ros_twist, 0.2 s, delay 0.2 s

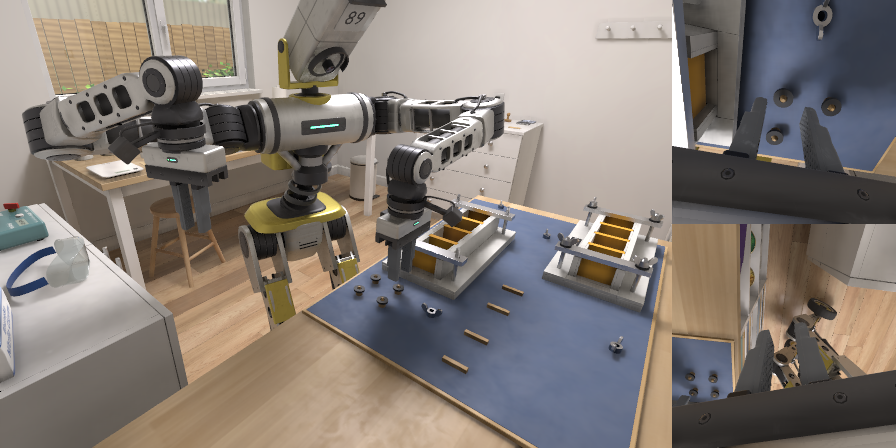R 330 -350 201, 0 0 -100, -78 -62 0, 22. L 431 -9 64, 0 0 -100, 29 -96 -1, 33. Base. Camera 904 -432 452, -78 46 -42, 50 86 1

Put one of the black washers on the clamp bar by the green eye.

right_twist: {linear: {x: 0.000, y: 0.000, z: 0.000}, angular: {x: 0.00, y: 0.00, z: 0.00}}
right_gripper: {position: 0.022}
left_twist: {linear: {x: -0.002, y: -0.001, z: -0.010}, angular: {x: 0.00, y: 0.00, z: 0.00}}
left_gripper: {position: 0.033}
cmd_vel: {linear: {x: 0.000, y: 0.000}, angular: {z: 0.00}}
